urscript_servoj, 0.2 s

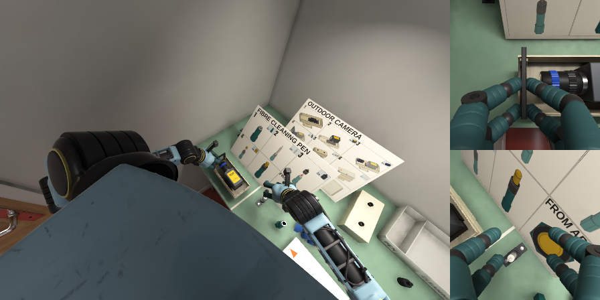R joints 21 29 -65 117 14 -73 124, 381 1 148, 41 30 -86, 60 -80 1, 54, tips 19 -35 131, 19 35 131, -19 35 131, -19 -35 131. L joints -42 39 2 125 26 -48 97, 336 294 100, 49 -12 -86, -27 -96 -1, 0, tips 18 7 131, 19 -10 131, -19 -9 131, -19 7 131. Torso joints 915. Base. Head 39 59. Camera 105 45 750, 40 33 -85, 63 -78 0
servoj([0.3601, 0.5051, -1.1410, 2.0426, 0.2404, -1.2656, 2.1610]) # right
rq_move(133) # right
set_thumb([0.019, -0.035, 0.131]) # right
set_index([0.019, 0.035, 0.131]) # right
set_middle([-0.019, 0.035, 0.131]) # right
set_ring([-0.019, -0.035, 0.131]) # right
servoj([-0.7402, 0.6884, 0.0324, 2.1882, 0.4462, -0.8394, 1.6967]) # left
rq_move(255) # left
set_thumb([0.018, 0.007, 0.131]) # left
set_index([0.019, -0.010, 0.131]) # left
set_middle([-0.019, -0.009, 0.131]) # left
set_ring([-0.019, 0.007, 0.131]) # left
set_torso([0.915])
set_base([0.000, 0.000, 0.0000])
set_head([0.6813, 1.0231])

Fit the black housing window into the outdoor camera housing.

servoj([0.3598, 0.5057, -1.1409, 2.0434, 0.2403, -1.2655, 2.1611]) # right
rq_move(132) # right
servoj([-0.7406, 0.6878, 0.0321, 2.1889, 0.4467, -0.8402, 1.6979]) # left
rq_move(252) # left
set_thumb([0.018, 0.009, 0.131]) # left
set_index([0.019, -0.012, 0.131]) # left
set_middle([-0.019, -0.011, 0.131]) # left
set_ring([-0.019, 0.009, 0.131]) # left
